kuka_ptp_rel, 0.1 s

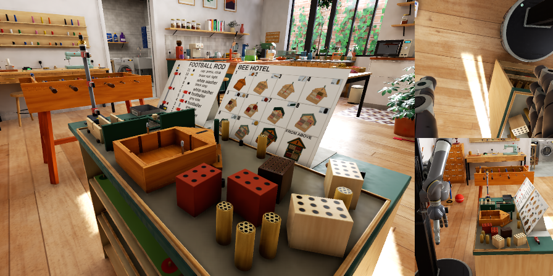R joints 42 34 -46 117 23 51 146, 140 -465 287, 0 0 -100, 0 100 0, 152, tips 0 -92 176, 30 90 178, 0 90 178, -30 90 178. Torso joints 876. Camera 186 -328 309, 67 65 -36, 69 -72 0

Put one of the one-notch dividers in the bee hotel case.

PTP_REL {A1 0.04, A2 0.01, A3 0.05, A4 -0.07, A5 -0.07, A6 0.04, A7 0.06}
SET_torso({t1 -9.6})
